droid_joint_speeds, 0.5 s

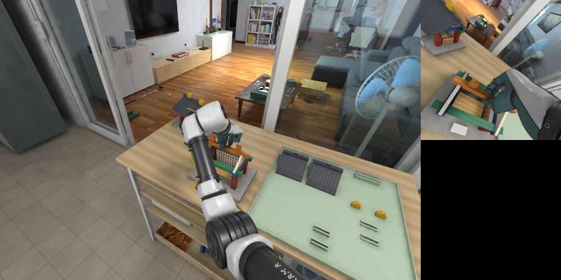R joints 49 -9 72 -38 -92 45, 634 -242 166, 4 -3 -100, 63 -77 5, 7, tips 15 34 125, 25 56 126, 6 57 125, -10 43 56, -22 42 51. Torso joints 354. Base. Camera 93 -26 630, 77 -22 -60, -27 -96 1

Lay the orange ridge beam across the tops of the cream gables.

[-0.04, -0.02, 0.03, -0.05, 0.04, 0.01, 1.00, -0.002, -0.008, 0.003, 0.001, 0.004, 0.002, 0.000, 0.003, 0.000, 0.000, 0.000, 0.000, 0.000, 0.000, 0.000, 0.000, 0.000, 0.000, 0.000]
